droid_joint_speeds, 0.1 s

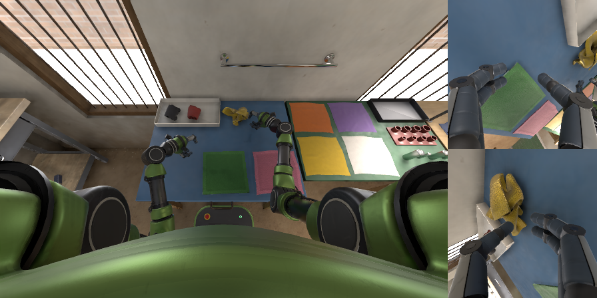R joints 11 9 84 80 -52 99, 670 -169 833, 52 45 -72, -55 -47 -69, 26, tips 0 -22 145, 12 21 147, -12 21 147. L joints 12 -18 127 53 -66 125, 461 169 877, 36 -30 -88, 68 -57 47, 47, tips 0 32 145, 12 -32 146, -12 -31 146. Torso joints 589. Base. Head 0 63. Camera 96 0 1575, 45 0 -89, 0 -100 0

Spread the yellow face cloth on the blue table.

[-0.06, 0.13, -0.23, 0.07, 0.17, -0.16, 0.80, 0.000, 0.000, 0.000, 0.000, 0.000, 0.000, 0.000, 0.000, 0.000, 0.00, 0.00, 0.00, 0.00, 0.00, 0.00, 0.63, 0.000, 0.000, 0.000, 0.000, 0.000, 0.000, 0.000, 0.000, 0.000, 0.000, 0.000, 0.000, 0.00, 0.00, 0.00]
